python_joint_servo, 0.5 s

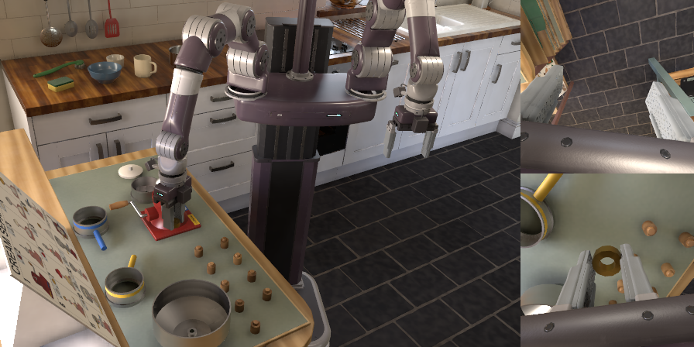R joints 31 38 37 78 1 25 -83, 421 -406 168, 2 -1 -100, -78 62 -2, 31. L joints 2 13 14 112 0 41 -1, 404 197 363, 0 0 -100, 0 100 0, 94. Torso joints 924. Base. Camera 1521 -371 1012, -84 14 -53, 12 99 6
right.servo_j([0.546, 0.671, 0.645, 1.357, 0.014, 0.444, -1.456])
right.gripper.move(0.031)
left.servo_j([0.027, 0.226, 0.246, 1.951, -0.001, 0.721, -0.026])
left.gripper.move(0.094)
torso.move(0.924)
base.move(0.000, 0.000, 0.000)

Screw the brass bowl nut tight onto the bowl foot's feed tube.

right.servo_j([0.811, 0.283, 0.781, 1.764, 0.005, 0.304, -2.504])
right.gripper.move(0.025)
left.servo_j([0.026, 0.227, 0.246, 1.949, 0.000, 0.720, -0.026])
